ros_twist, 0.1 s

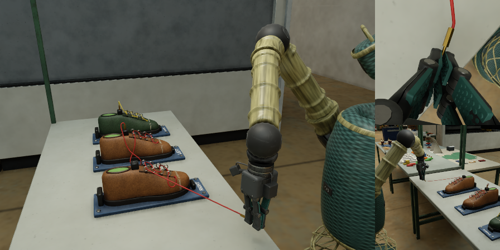R 548 271 888, 4 1 -100, -86 -51 -3, 2. Camera 767 969 1426, -6 -94 -35, -100 7 -1

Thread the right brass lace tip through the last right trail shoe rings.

twist: {linear: {x: -0.147, y: 0.046, z: -0.047}, angular: {x: 0.00, y: 0.07, z: 0.13}}
gripper: {position: 0.000}
